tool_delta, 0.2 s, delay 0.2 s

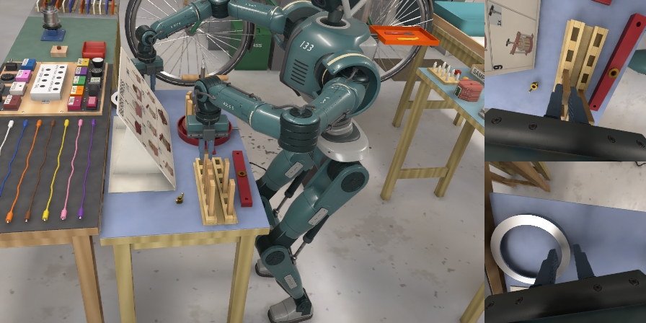R -281 827 1551, 0 100 0, 86 0 50, 28. L -32 754 1050, 1 100 0, 98 -1 18, 11. Base. Camera 872, 6 59 81, 100 -9 0

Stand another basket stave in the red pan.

R500500500 L500500494500500500489 B500500500
